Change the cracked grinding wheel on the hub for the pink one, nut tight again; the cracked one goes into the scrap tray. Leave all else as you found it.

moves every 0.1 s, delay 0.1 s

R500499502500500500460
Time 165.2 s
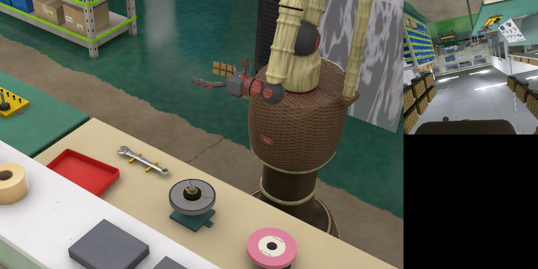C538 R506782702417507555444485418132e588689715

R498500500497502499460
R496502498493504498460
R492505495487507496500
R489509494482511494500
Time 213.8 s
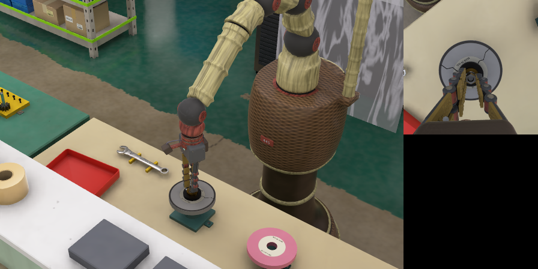C538 R497818598500600500539499408020e551694671

hold
hold
hold
Re498512498
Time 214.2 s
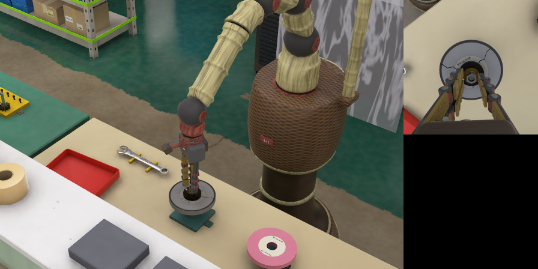C538 R497818598500600500540500408028e551694671

hold
hold
hold
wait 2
R500499502500523500500
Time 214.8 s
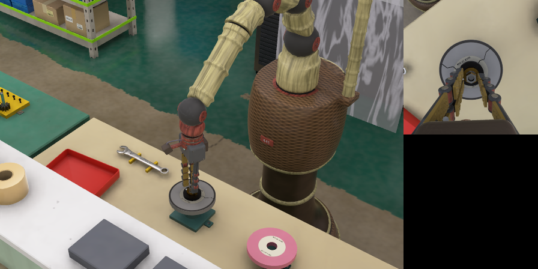C538 R497818598500600500540500408028e551695672

R500499502500546499500
R501498502499559499500
R500498501499560500500
R500498501500560500500
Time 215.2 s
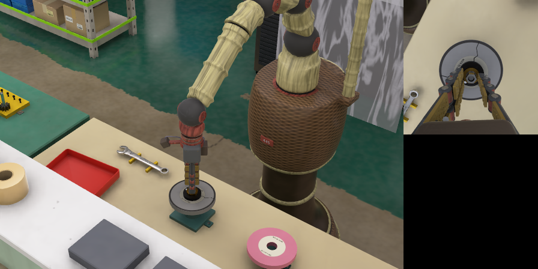C538 R497818598500600500490500400028e551695671

R500498501500560499500
R500498501499560499500
R500498502499560500500
R500498502499560500500
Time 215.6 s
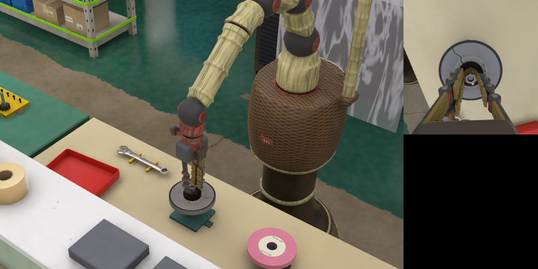C538 R497818598500600500419500441028e551695671

R500498502500560500500
R500498501500560499500
R500498501499560499500
R500498501499560500500
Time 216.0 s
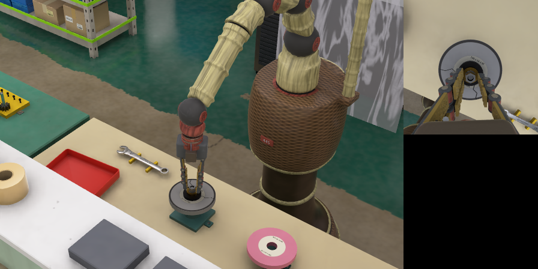C538 R497818598500600500402500520028e551695671

R500498502499560500500
R500498502499560499500
R500498502499560499500
R500499502500560499500
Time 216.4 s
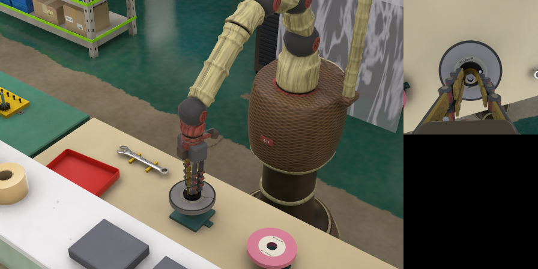C538 R497818598500600500450500586028e551694671

R500499501500560499500
R500498501499560500500
R500497501499559500500
R501498502499559500500
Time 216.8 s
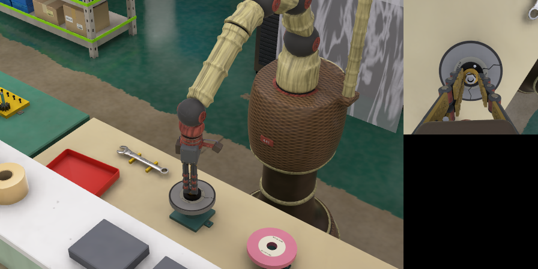C538 R497818598500600500520500598028e551694671

R500499502499560499500
R500499502499560499500
R500498502500558499485
R500498501500550500500
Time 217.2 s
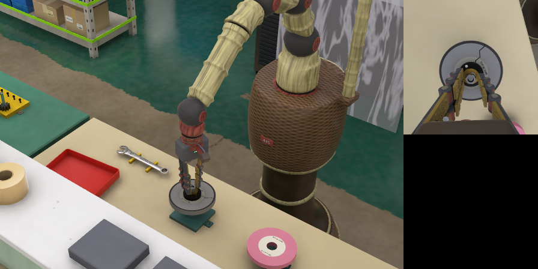C538 R497818598500600500591500542028e551694671

R500498501500539500500
R500498501499522500500
R500498502
R500498502500501500500
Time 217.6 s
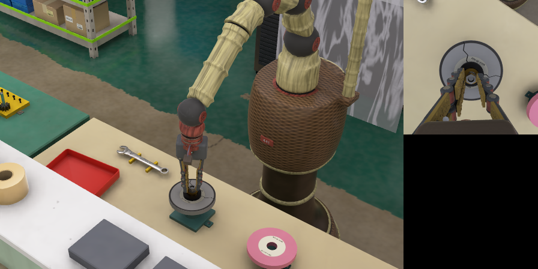C538 R497818598500600500599500487020e551694671

Re500510499
hold
hold
hold
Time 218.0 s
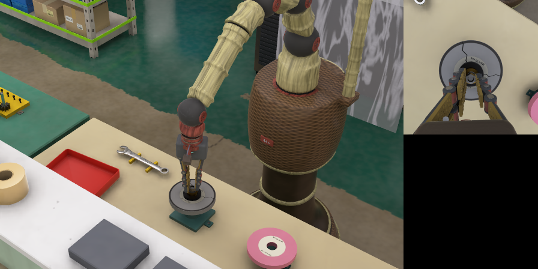C538 R497818598500600500599500486018e551695671

R500498502500477500500
R500497502500453501500
R500497502500441501500
R500497502500440501500
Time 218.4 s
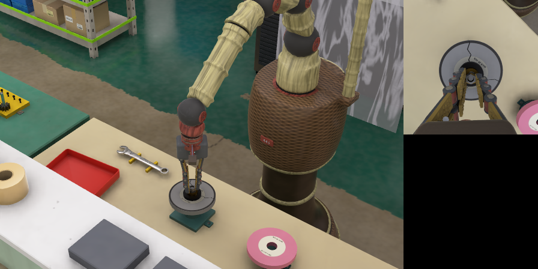C538 R497818598500600500599500517018e551695671

R500497502501440500500
R500497502501440501500
R500497502501440501500
R500497502500440501500
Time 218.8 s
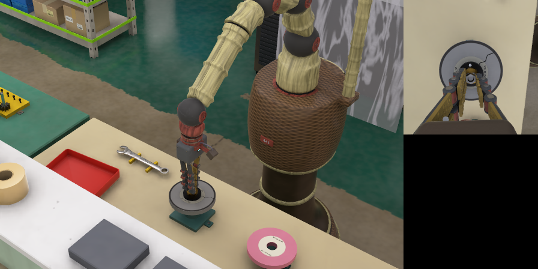C538 R497818598500600500554500584018e551694671

R500496502501440500500
R500496502501440500500
R500496502501440501500
R500496503500440501500
